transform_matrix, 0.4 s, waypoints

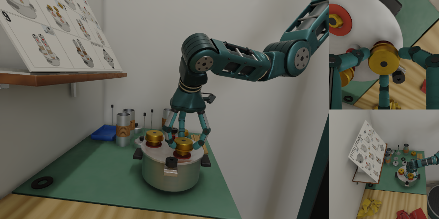R 526 120 150, 0 0 -100, -9 100 0, 54, tips 0 -36 152, 31 18 152, -30 17 152. Base. Camera 576 568 341, 2 -97 -22, -100 -4 7
matrix: -0.996 -0.089 -0.004 0.526 -0.089 0.996 0.001 0.120 0.004 0.001 -1.000 0.150; gripper: 0.054; thumb: 0.000 -0.036 0.152; index: 0.031 0.018 0.152; middle: -0.030 0.017 0.152
base: 0.000 0.000 0.000

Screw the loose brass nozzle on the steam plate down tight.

matrix: -0.582 -0.813 -0.005 0.526 -0.813 0.582 0.002 0.120 0.001 0.005 -1.000 0.150; gripper: 0.058; index: 0.032 0.019 0.152; middle: -0.031 0.018 0.152
